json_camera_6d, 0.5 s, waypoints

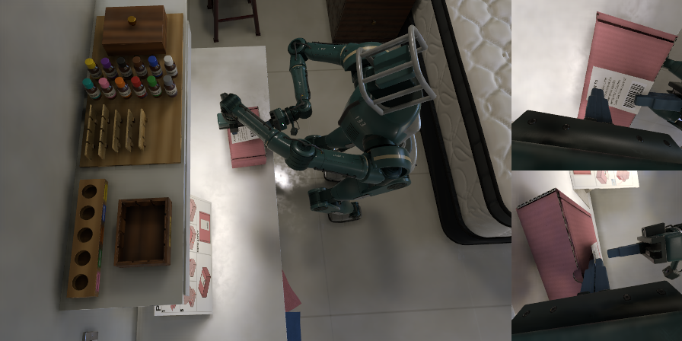R 3 -163 1579, -92 40 4, -19 -32 -93, 0. L -85 -157 1554, 1 35 94, 99 -14 4, 0. Base. Camera 1514, 1 -35 -93
{"right": {"position": [0.003, -0.163, 1.579], "rotation": [0.356, 0.859, -0.368, -0.185, -0.321, -0.929], "gripper": 0.000}, "left": {"position": [-0.085, -0.157, 1.554], "rotation": [-0.143, -0.927, 0.345, 0.990, -0.137, 0.042], "gripper": 0.000}, "base": [0.000, 0.000, 0.000]}

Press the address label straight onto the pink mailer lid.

{"right": {"position": [0.004, -0.163, 1.578], "rotation": [0.356, 0.859, -0.368, -0.184, -0.321, -0.929], "gripper": 0.000}, "left": {"position": [-0.085, -0.148, 1.583], "rotation": [-0.144, -0.928, 0.343, 0.990, -0.137, 0.045], "gripper": 0.000}, "base": [0.000, 0.000, 0.000]}
